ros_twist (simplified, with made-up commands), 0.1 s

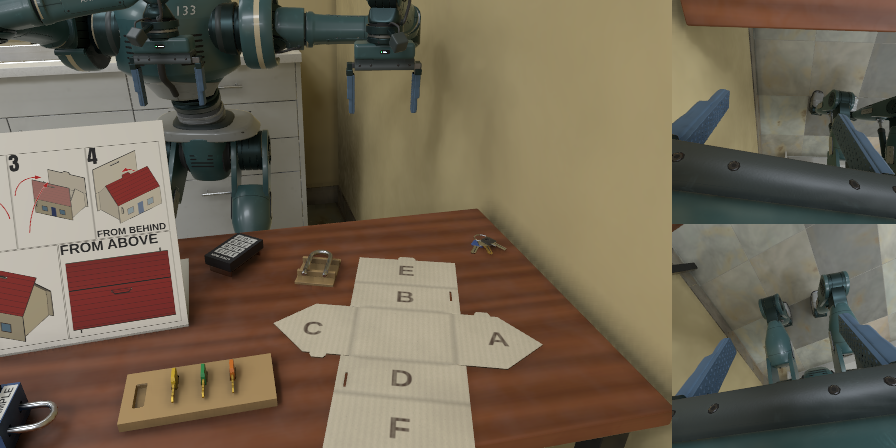R 283 55 218, 0 0 -100, 0 -100 0, 110. L 320 479 208, 0 0 -100, 0 -100 0, 110. Base. Camera 1335 406 482, -88 -2 -47, -1 100 -2

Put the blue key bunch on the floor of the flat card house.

right_twist: {linear: {x: 0.000, y: 0.000, z: 0.000}, angular: {x: 0.00, y: 0.00, z: 0.00}}
right_gripper: {position: 0.110}
left_twist: {linear: {x: 0.000, y: 0.000, z: 0.000}, angular: {x: 0.00, y: 0.00, z: 0.00}}
left_gripper: {position: 0.110}
cmd_vel: {linear: {x: 0.032, y: 0.000}, angular: {z: 0.02}}
